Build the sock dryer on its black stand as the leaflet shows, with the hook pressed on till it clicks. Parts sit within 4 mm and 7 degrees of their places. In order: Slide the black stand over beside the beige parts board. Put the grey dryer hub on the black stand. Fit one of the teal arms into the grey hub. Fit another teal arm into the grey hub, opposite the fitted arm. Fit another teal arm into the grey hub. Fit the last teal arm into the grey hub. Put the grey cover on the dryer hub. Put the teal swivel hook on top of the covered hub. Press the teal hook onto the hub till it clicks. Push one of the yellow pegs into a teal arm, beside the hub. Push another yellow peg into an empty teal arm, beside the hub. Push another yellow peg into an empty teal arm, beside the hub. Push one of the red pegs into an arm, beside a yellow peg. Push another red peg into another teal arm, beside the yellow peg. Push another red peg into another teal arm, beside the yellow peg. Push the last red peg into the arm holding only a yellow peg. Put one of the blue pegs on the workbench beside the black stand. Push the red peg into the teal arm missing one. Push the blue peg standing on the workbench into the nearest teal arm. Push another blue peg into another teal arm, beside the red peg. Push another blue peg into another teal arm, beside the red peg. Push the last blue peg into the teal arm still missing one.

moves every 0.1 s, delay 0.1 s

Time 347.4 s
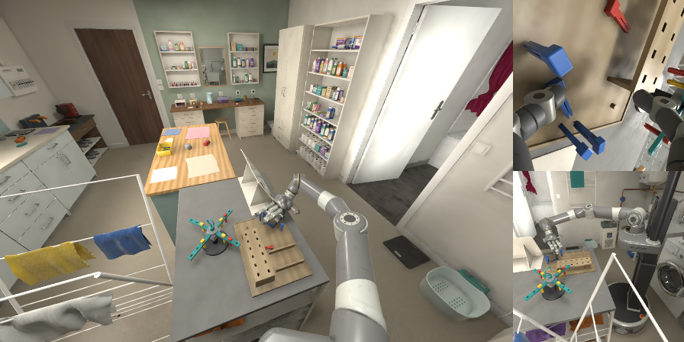C536 R523700408446573457444431454077t500450675i530623659m500550678r470623659e580628344

R506505504500493499500t500485500
R504505502500496499500t500484500
R499503500t500493500
Rt500505500
Rt500508500
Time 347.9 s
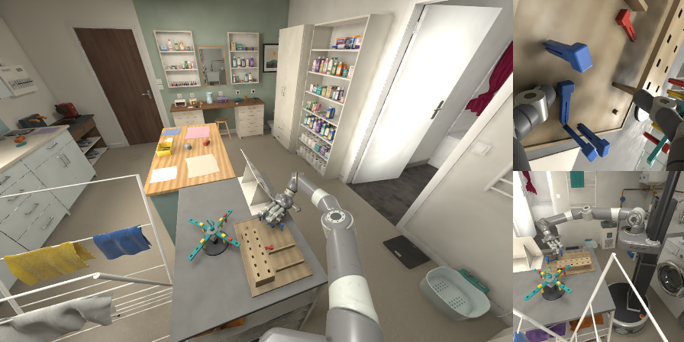C536 R525701409450573454447432450087t500440676i530623659m500550678r470623659e574628345

Rt500508500
R500499500
R500492499500503500500
R500483499500506500500
R496481496500509500500e530490489
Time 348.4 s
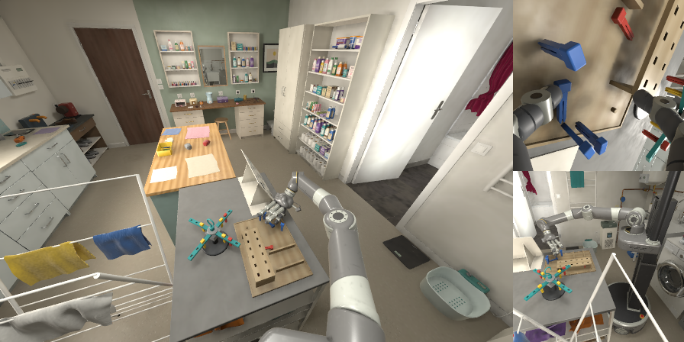C536 R524698408448573456444432453081t500446676i530623659m500550678r470623659e578626344

R487485491500510500500e534495486
R478490486500512501500
R471493481500514501500
R472495475500515501500
R478497470500516501500
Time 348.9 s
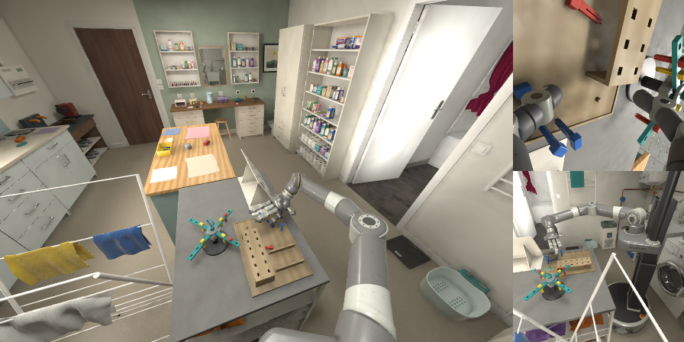C536 R512692400440573469434432468081t500447676i530623659m500550678r470623659e597624334

R486500466500517501500
R494503462500518501500e544508462
R500505461500517501500e541509460
R503507465500512502500
R504508472500507502500
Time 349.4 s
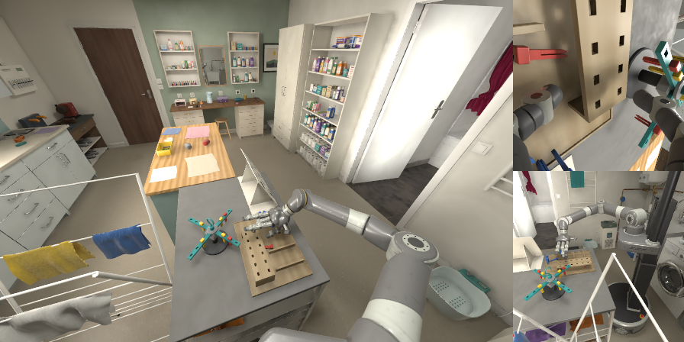C536 R509694379432573490428432490081t500447676i530623659m500550678r470623659e619625315

R503508481500503501500
R502505489
R501503495500500500500
hold
R500500500
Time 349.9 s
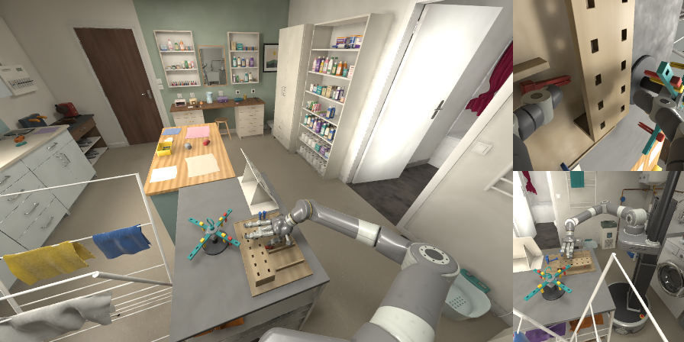C536 R509696375432573492428431491081t500447676i530623659m500550678r470623659e623626310

hold
R500502500
R499506500
R498509500
R499509501
R500506500
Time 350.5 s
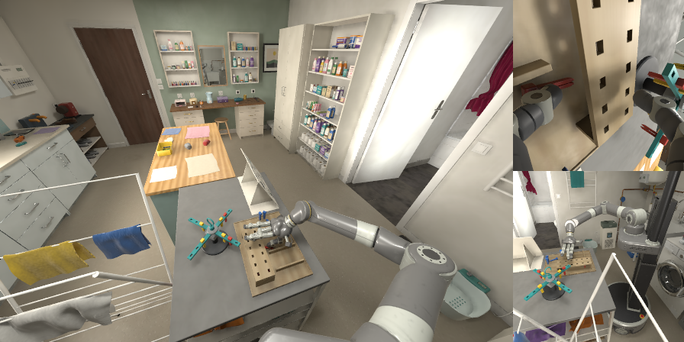C536 R509699375432573491428431491081t500447676i530623659m500550678r470623659e622627311

hold
R500501500
hold
hold
R501501506500499500500
R502500512
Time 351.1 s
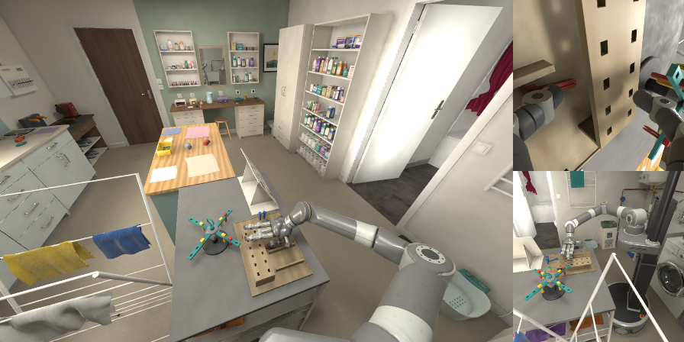C536 R509699376432573491428432490079t500448676i530623659m500550678r470623659e621627312

R503500515500499500500
R504501515500498500500e494505507
R503500514t500498501
R503500515500499500500
R503500515500499500500
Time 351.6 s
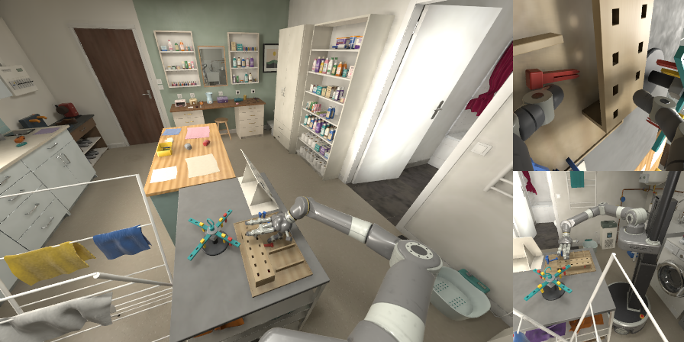C536 R511701384432573489428432489081t500447676i530623659m500550678r470623659e618629316

R503500514500498500500
R502500511t500501499
R501499507
R501499503
hold
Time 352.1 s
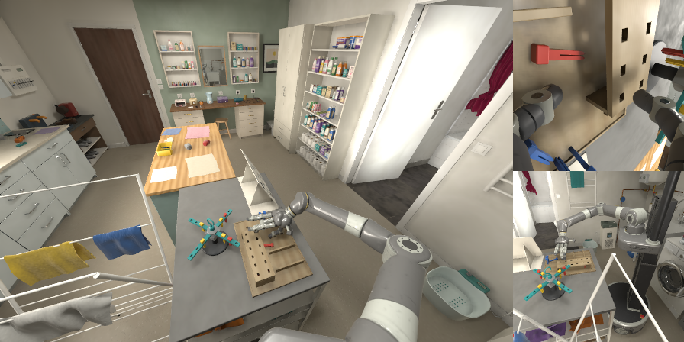C536 R512700389433573488428431487080t500447676i530623659m500550678r470623659e615629319

hold
hold
R498492494501499500500
R496486486501498499500
R496488476500498499500e509493490
R497495469500497500500
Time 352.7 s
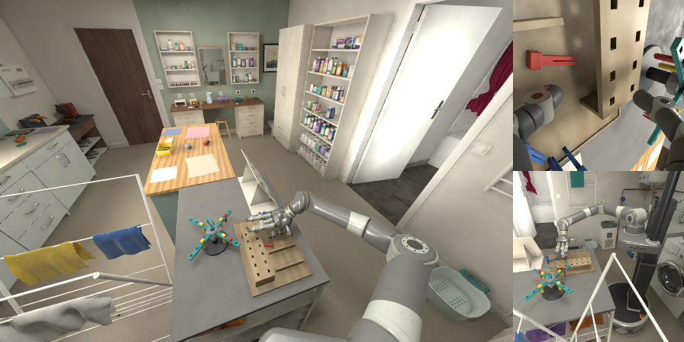C536 R511696381434574487428432485080t500447676i530623659m500551678r470623659e618626316

R499499470500497501500
R499502476
R499507487499499500500
R500510495
R500509499
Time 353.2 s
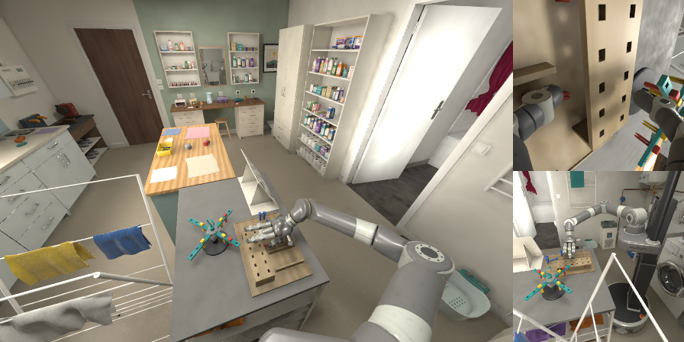C536 R511699372434573485429432483080t500447676i530623659m500550678r470623659e621627312

R500507500
R500506500
R500506500
hold
hold
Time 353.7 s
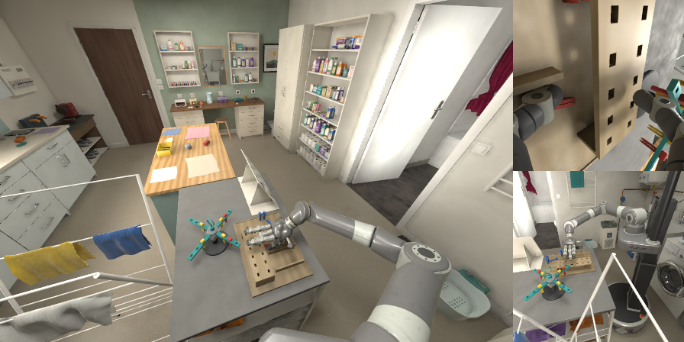C536 R511702373434573485429432483080t500447676i530623659m500550678r470623659e621628312

hold
R501500504
R501500508
R501500509e496504505
R501500509
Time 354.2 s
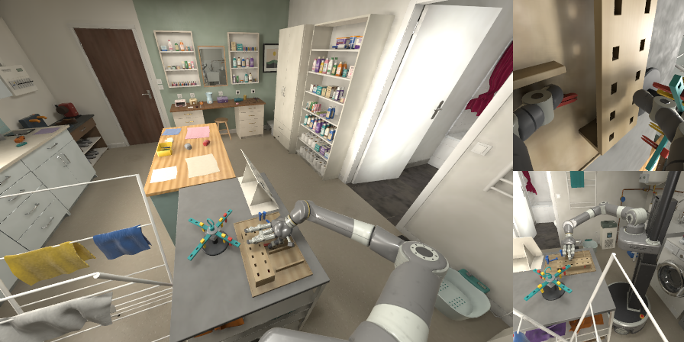C536 R511701376434573485429432484080t500447676i530623659m500550678r470623659e620628313

R501499509
R501499508
R501501507
R500501505
R500500502
